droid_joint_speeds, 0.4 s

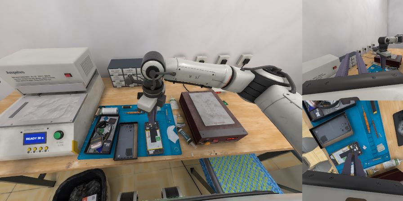R joints 84 20 -81 103 -93 98 25, 405 -34 92, 0 0 -100, 84 -54 0, 9. L joints 57 129 -70 126 30 47 -114, 377 344 355, 73 -68 1, -68 -73 0, 24. Torso joints 260. Base. Head -5 46. Camera 150 -7 480, 70 -6 -72, -9 -100 0

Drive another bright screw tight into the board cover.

[-0.04, -0.01, 0.05, -0.01, -0.03, 0.04, 2.22, 1.00, 0.00, 0.00, 0.00, 0.00, 0.00, 0.00, 0.00, 0.81, 0.000, 0.000, 0.000, 0.000, 0.00, 0.00]
